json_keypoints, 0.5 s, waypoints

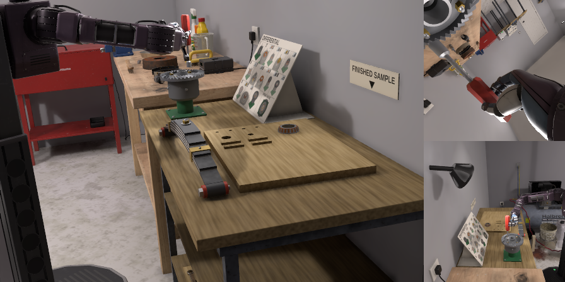R 645 -78 317, 97 20 13, -20 98 -2, 22, tips 18 21 105, 21 57 106, 5 56 106, -9 37 47, -19 36 42. Base. Camera -660 -1612 514, 64 70 -31, 72 -69 -7
{"arm": {"points": [528.9, -101.3, 300.8, 649.6, -98.4, 317.3, 641.3, -56.8, 316.6], "thumb": [18.0, 21.4, 104.6], "index": [20.6, 56.6, 106.1], "middle": [4.6, 56.2, 106.5], "ring": [-8.9, 36.6, 46.7], "little": [-18.5, 35.6, 42.4]}, "base": [0.0, 0.0, 0.000]}

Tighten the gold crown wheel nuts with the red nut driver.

{"arm": {"points": [528.6, -98.1, 293.9, 648.1, -89.7, 309.4, 643.2, -62.9, 308.7], "thumb": [17.0, 42.0, 97.7], "index": [19.0, 46.1, 103.1], "middle": [4.6, 45.1, 102.3], "ring": [-9.0, 36.8, 46.7], "little": [-18.2, 35.6, 42.3]}, "base": [0.1, 0.2, 0.000]}
